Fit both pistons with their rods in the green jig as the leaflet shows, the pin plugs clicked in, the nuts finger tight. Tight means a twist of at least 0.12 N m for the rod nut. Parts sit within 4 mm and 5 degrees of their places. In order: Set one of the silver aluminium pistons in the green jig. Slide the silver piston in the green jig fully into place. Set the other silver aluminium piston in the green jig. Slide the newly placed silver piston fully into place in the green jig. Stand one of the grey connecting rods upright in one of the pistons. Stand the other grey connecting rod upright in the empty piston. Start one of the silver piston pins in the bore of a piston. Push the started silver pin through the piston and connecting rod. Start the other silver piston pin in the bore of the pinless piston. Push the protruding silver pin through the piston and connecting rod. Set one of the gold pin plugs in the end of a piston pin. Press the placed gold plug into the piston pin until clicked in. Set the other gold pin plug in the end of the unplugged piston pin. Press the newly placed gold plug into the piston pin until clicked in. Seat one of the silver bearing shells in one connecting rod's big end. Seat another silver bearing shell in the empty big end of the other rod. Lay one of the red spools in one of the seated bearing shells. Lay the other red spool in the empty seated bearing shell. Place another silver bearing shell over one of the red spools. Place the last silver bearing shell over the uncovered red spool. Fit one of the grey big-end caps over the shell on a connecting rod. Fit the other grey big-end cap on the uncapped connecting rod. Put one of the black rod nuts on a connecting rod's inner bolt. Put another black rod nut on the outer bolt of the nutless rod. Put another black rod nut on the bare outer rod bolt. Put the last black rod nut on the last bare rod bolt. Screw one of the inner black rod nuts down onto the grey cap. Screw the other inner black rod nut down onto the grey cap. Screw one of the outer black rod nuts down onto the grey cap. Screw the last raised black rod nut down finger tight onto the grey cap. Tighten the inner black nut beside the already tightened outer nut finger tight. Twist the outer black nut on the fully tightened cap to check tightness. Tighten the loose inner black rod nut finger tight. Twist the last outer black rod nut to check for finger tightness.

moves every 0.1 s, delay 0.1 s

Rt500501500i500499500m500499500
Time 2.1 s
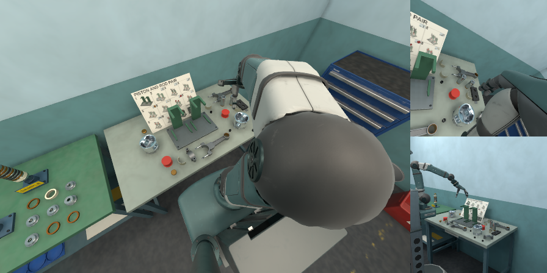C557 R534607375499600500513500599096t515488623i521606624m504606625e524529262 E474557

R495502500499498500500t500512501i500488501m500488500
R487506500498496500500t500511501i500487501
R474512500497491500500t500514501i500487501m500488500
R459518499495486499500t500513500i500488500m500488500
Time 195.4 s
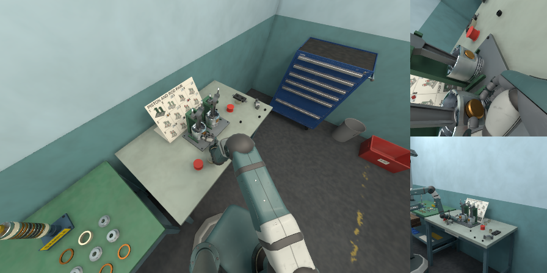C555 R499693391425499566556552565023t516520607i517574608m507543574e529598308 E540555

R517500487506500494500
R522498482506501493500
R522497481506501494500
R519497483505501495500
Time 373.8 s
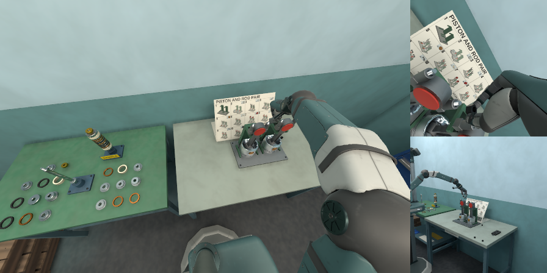C555 R584623366532595505485500599005t516533624i515560626m507545563e553552253 E579555

R498511500
R499505500
hold
hold
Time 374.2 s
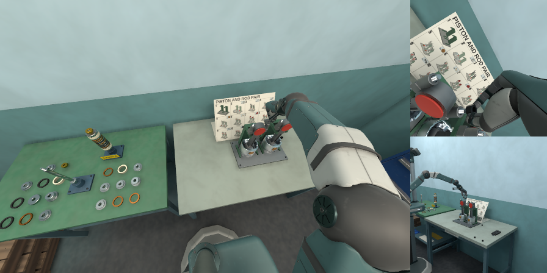C555 R583626367532595505485500599005t516533625i515560626m507545563e553553254 E579555

R500503499
R501506499500501501500
R501507499
R501507500
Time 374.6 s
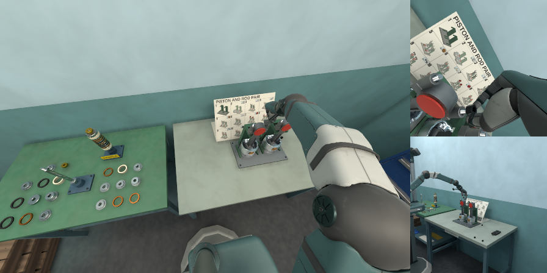C555 R583628367531595505486500599005t516533625i515560626m507545563e553553254 E579555

R500506499
R500507499t501510497
R500507500t501512496i502489497
Rt501514496i502488497
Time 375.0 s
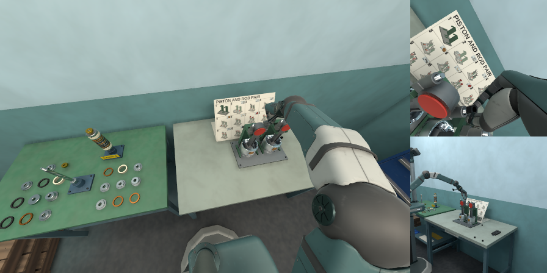C555 R583629367531595505486500599005t516533625i515560626m507545563e553554255 E579555

Rt501511497i502489497
Rt501509498i501491498
Ri501491497
hold
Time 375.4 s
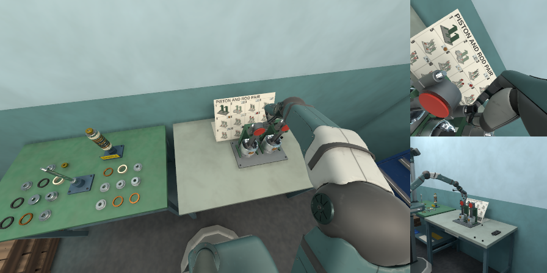C555 R583631367531595505486500599005t516533625i515560626m507545563e553554254 E579555

Rt501507498i501493498
Rt500502500i500498500
Rt500499500i500501500
Rt500497500i500503500
Rt500495500i499505500
Rt500496499i499505499m500498503
Rt500499499i500502499m500499504
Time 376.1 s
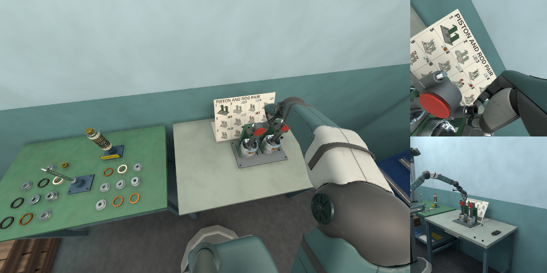C555 R583631367531595505486500599012t515528625i515565626m507545564e553554255 E579555

Ri500499499m500499508
Rt500502500
R500496500m500500503
R500492500i500499500m499500502
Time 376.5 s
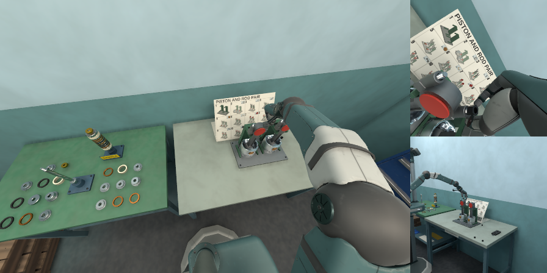C555 R583630367531595505486500599010t515529624i515565625m507543571e553554254 E579555

R500490499m499500502
R500490499
Rm500500502
Rm500500502
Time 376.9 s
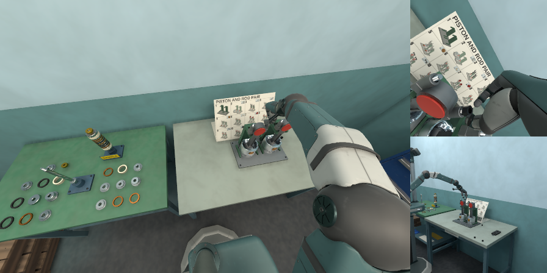C555 R583627367531595505486500599009t515530624i515564625m506543573e553553254 E579555

hold
hold
R502492498
R505485493500501500500
R515485480501503500500
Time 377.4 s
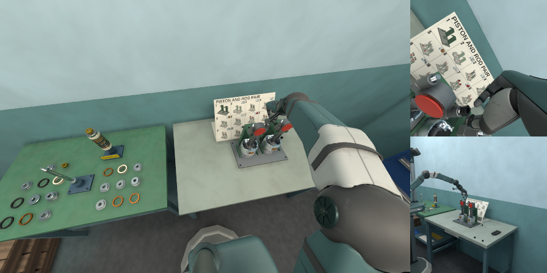C555 R584624366531595504486500599009t515530624i515564625m506543574e553552252 E579555

R526490466502505499500
R536494453502508499500
R541498446502509499500
R542505444501510499500
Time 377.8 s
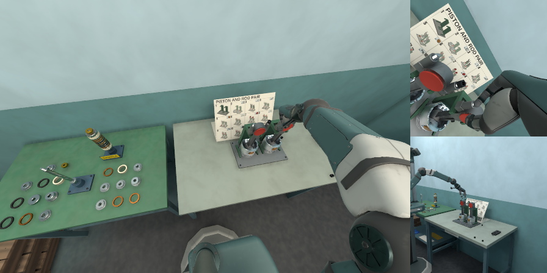C555 R597621349533594504496497600009t515530624i515564625m506543574e555542240 E579555

R542512444500510499500
R542517444500510499500
R542521444500510499500
R541524444499511499500
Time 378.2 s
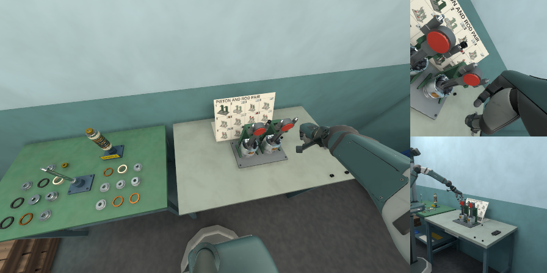C555 R613627327535594501510496599009t515530624i515564625m506543574e557537229 E579555

R541526445499511499500
R540527446499511499500
R540528446499511499500
R540528445499512499500
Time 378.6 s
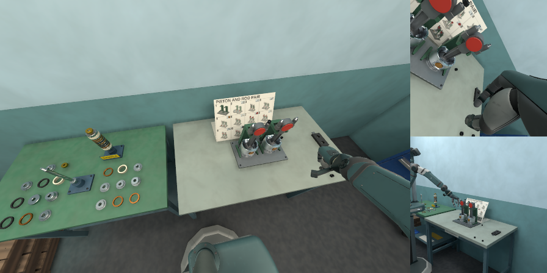C555 R628638305535593494525496597009t515530624i515564625m506543574e561536224 E579555

R540528445499512499500
R540528445499512499500
R540528445499513499500
R540528445499513500500
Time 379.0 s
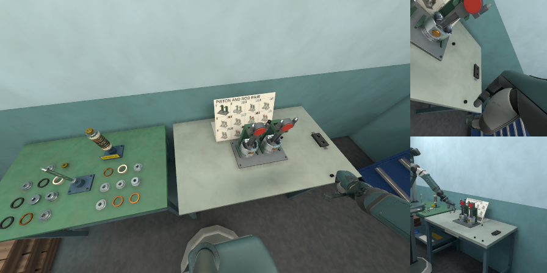C555 R644650283534593487542497591009t515530624i515564625m506543574e569538221 E579555

R540528445498513500500
R540528445498512499500
R540528445499512499500
R539528445499512499500
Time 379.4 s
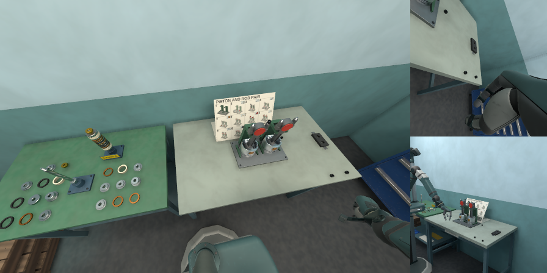C555 R659661261532593480557498582009t515530624i515564625m506543574e580543219 E579555

R539528445499512499500
R540529444499512499500
R540529445499512499500
R540529445499511499500
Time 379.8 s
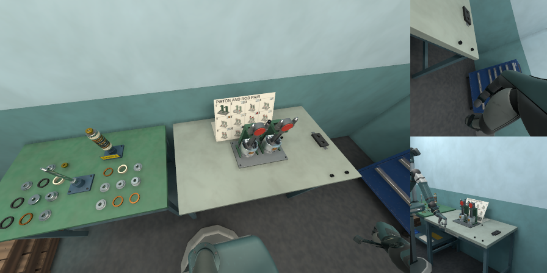C555 R674673239528592474570499571009t515530624i515564625m506543574e593551214 E579555

R539528445499511500500
R539528444499511500500
R538528446499510499500
R535526451499508499500
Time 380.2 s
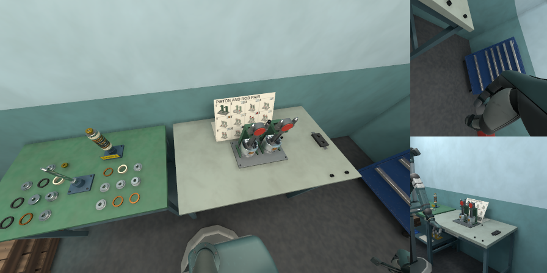C555 R689684218524592469580499559009t515530624i515564625m506543574e606562206 E579555

R530522457499507499500
R523516468499505500500
R515511478499503500500
R508505489
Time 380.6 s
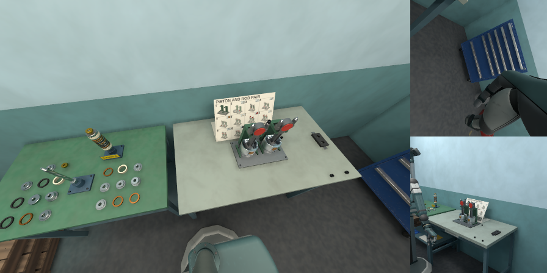C555 R698692204521592466585501553009t515530624i515564625m506543574e612571201 E579555

hold
hold
hold
B502500500
B511500500
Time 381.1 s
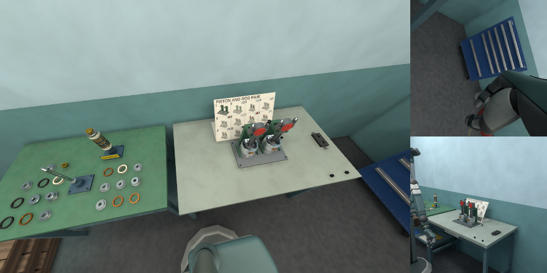C555 R699692203521591465585500553009t515530624i515564625m506543574e613572200 E579555

B523500501
B536500502
B547500502
B556500502
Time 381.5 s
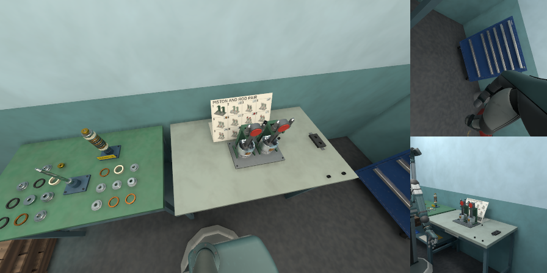C555 R699692203521591465585500553009t515530624i515564625m506543574e615572201 E579555

B563500503
B567500503
B569500503
B568500503
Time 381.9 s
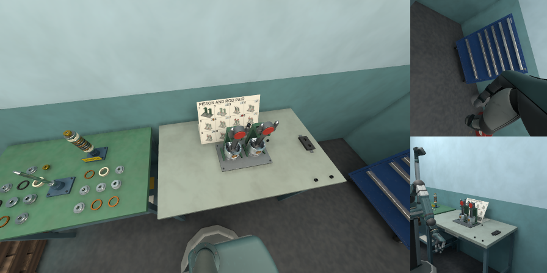C555 R699692203521591465585500553009t515530624i515564625m506543574e616572201 E579555

B565500504
B559500503
B551500502
B541500502
